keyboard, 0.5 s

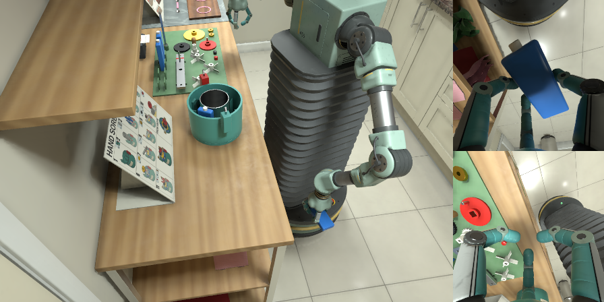R 35 773 1483, 0 100 0, 74 0 -68, 30, tips 0 -23 133, 20 11 132, -20 11 133. L 342 1214 707, -1 100 0, 93 1 37, 48, tips 0 51 146, 19 -15 143, -16 -15 142. Base. Camera 1780, -2 75 66, 100 3 0

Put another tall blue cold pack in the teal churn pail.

R> d1 r1 s1 x1 L> x15 B 4 36 13.6
